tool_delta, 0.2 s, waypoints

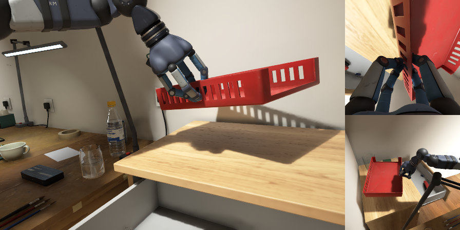R 52 80 561, 51 85 10, 84 -48 -24, 1, tips 0 -8 144, 13 -1 146, 7 9 144, -8 2 143. Base. Camera 235, -2 21 98, 100 8 0

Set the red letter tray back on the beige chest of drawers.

R525470515501507480499t503511493i473493481m488482489r516508490 B500500500
